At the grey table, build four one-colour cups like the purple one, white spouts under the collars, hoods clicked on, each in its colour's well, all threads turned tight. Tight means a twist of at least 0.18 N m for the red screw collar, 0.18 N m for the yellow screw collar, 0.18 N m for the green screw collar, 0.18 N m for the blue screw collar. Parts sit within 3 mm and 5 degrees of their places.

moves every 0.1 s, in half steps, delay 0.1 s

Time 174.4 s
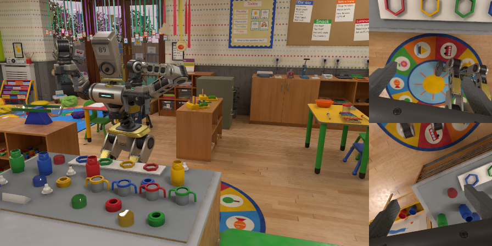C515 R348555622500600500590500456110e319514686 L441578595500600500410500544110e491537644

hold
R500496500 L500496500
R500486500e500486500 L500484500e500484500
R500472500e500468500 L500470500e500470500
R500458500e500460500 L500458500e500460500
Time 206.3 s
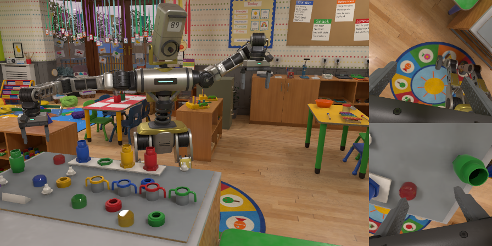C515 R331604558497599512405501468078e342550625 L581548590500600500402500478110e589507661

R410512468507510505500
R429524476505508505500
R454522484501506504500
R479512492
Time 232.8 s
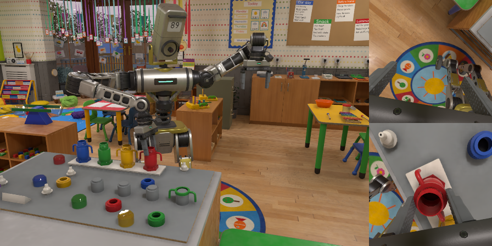C515 R461614553515599492455500410052e384538561 L581548590500600500402500478110e589507660

hold
hold
R500496500
R502472500
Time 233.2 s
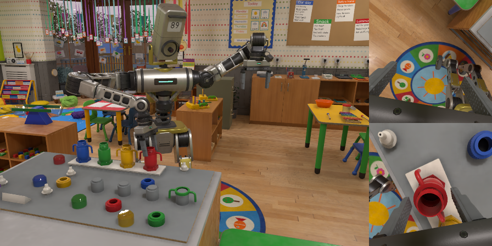C515 R461614553515599492455500410068e384538561 L581548590500600500402500478110e589507660

R506448501500500500482
R530450501501500504500
R557466502503500507500
R575496501505500509500e591486469
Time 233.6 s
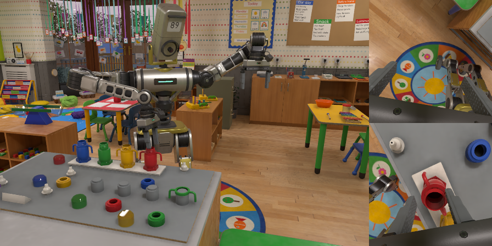C515 R466605553514599493456500410050e386534560 L580547590500600500402500478110e589507660

R583522502507500509500
R585534502507500509500
R583536502505500509500
R581536502505500509500
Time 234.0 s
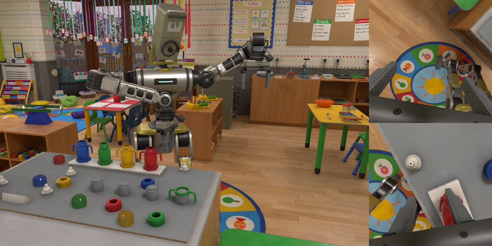C515 R484609554506600498455500410050e408534554 L581548590500600500402500478110e589507660

R575540503503500509500
R553546501501500506500
R528548501502500502500
R510532500
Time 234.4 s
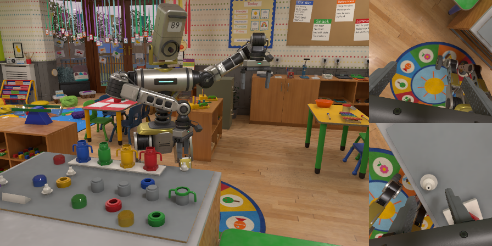C515 R498619554500600500455500411050e428541554 L581548590500600500402500478110e589507660

hold
hold
hold
R498524500
R498546500
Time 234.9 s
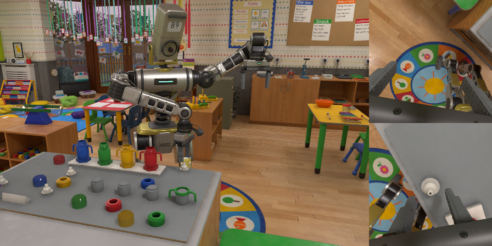C515 R498622554500600500455500411050e430544554 L581548590500600500402500478110e589507660

R500550500
R500540500
R500522502
R500506500
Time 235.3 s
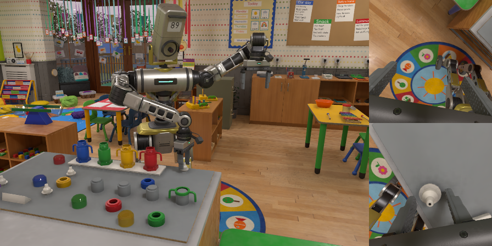C515 R498631554500600500455500410050e431549555 L581548590500600500402500478110e589507660

hold
R500500500500500500472
hold
hold
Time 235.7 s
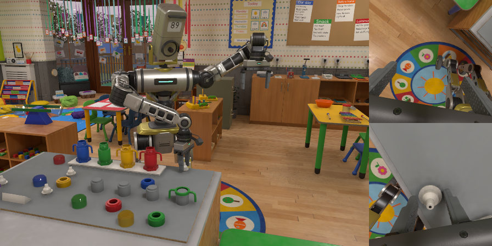C515 R498632554500600500455500410029e431550555 L581548590500600500402500478110e589507660

hold
R500494500
R500468500500500500495
R496438499
R484418499
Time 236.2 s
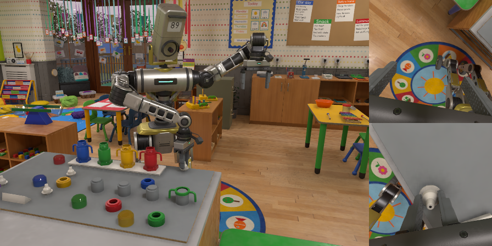C515 R498629554500600500455500410025e431548555 L581548590500600500402500478110e589507660

R469412501
R445422499e441446498
R425440497
R411454497
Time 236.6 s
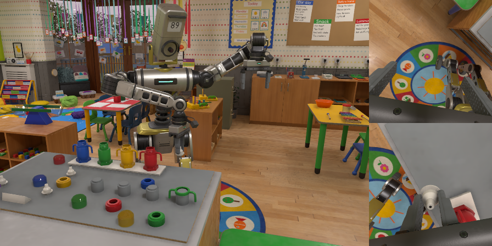C515 R491611554501600500455500411025e421537554 L581548590500600500402500478110e589507660

R407462498
R405466500
R409472499
R433496499
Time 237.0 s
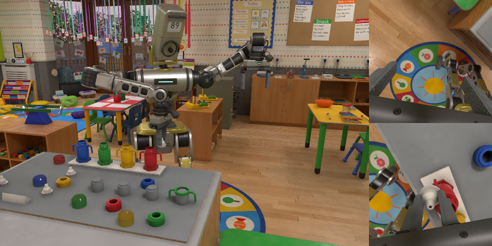C515 R471602553501600500455500410025e400531556 L581548590500600500402500478110e589507660

R460520499
R484518499
R496506499
hold
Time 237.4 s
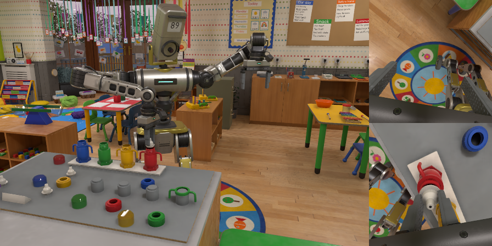C515 R461603553500600500455500411025e390532559 L581548590500600500402500478110e589507660

hold
R502514500
R502524500
R502516500e509498497
R500504500e506496499
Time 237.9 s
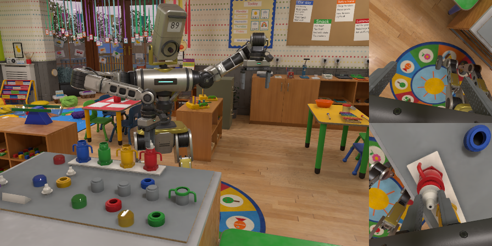C515 R461606553500600500455500410025e391533558 L581548590500600500402500478110e589507660

hold
hold
R500502500500500500525
hold
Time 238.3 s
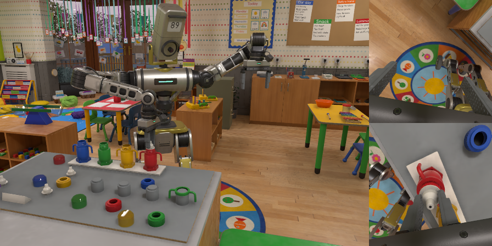C515 R461606553500600500455500410025e391533558 L581548590500600500402500478110e589507660

hold
R500500500
R500494500
R498466500
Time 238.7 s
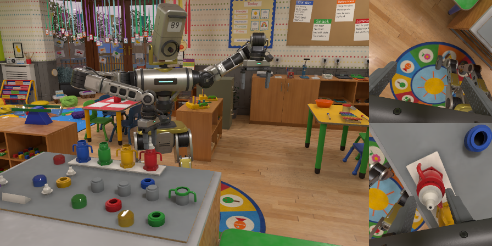C515 R461606553500600500455500410050e391533558 L581548590500600500402500478110e589507660

R493440495
R465446482
R435468466
R418496456
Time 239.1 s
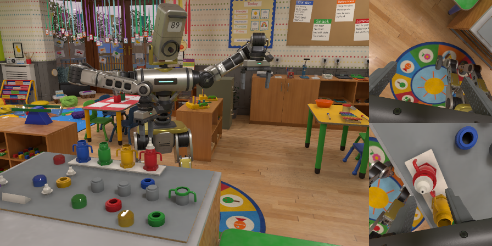C515 R456596550500600500455500410050e387529561 L581548590500600500402500478110e589507660

R413518453
R411528452e443516535
R411528452
R411528452
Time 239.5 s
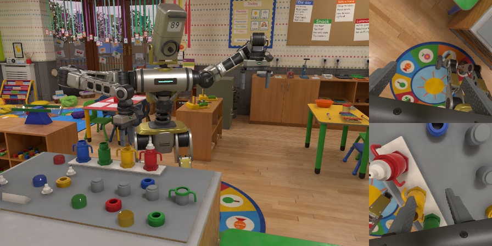C515 R436600540500600500455501410050e373532568 L581548590500600500402500478110e589507660

R411528452
R411528452
R411528452
R410528454
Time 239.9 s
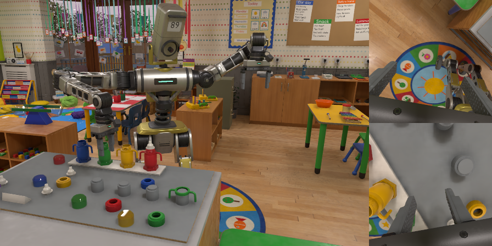C515 R417606529500600500455501410050e364537575 L581548590500600500402500478110e589507661

R413526453
R413526453e492506509
R413528453e500502500
R411528452e503510496
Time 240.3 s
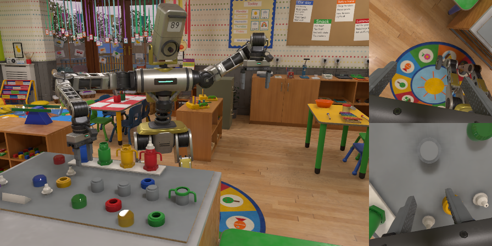C515 R397612518501600500455501411050e361540578 L581548590500600500402500478110e589507661

R411526452
R413528453
R417528453
R428522461
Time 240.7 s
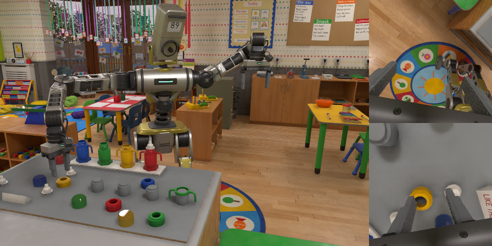C515 R377618507501600501455501411050e363543576 L581548590500600500402500478110e589507660

R444516470
R469510482
hold
hold
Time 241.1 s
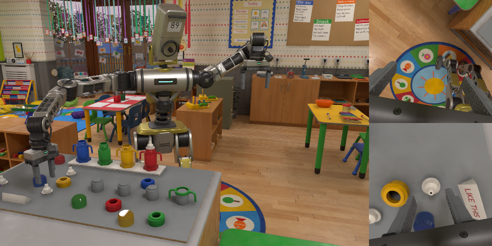C515 R367622502500600500456501410050e368547571 L581548590500600500402500478110e589507660

hold
R498524500
R498548500
R500552500
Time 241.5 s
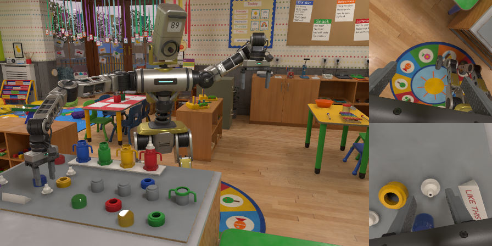C515 R367625502500600500455500411050e368548571 L581548590500600500402500478110e589507660

R500540500
R500522500
hold
hold
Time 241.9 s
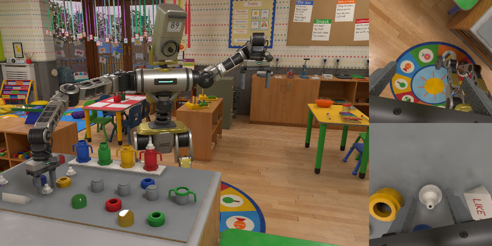C515 R367632502500600500455500410050e371552569 L581548590500600500402500478110e589507660

R500500500500500500471
hold
hold
hold
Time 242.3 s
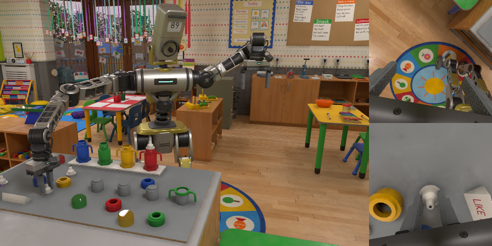C515 R367632502500600500455500410025e371552569 L581548590500600500402500478110e589507660

R500494500
R504468503500500500495
R509442508
R528438527
R551446545
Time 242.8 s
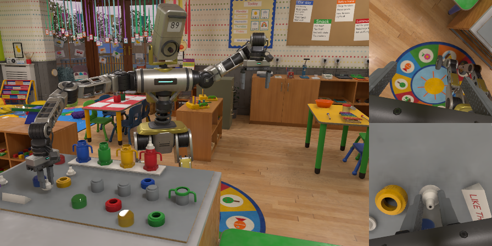C515 R368625503500600500455500410025e368548571 L581548590500600500402500478110e589507660

R565460558e462468544
R571470561e469474537
R572476563
R574476565
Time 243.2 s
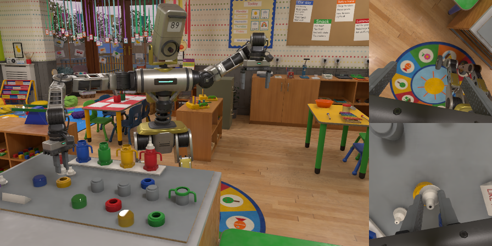C515 R381616514500600499455499410025e359541580 L581548590500600500402500478110e589507660

R574476565
R574474563
R574476563
R572476563
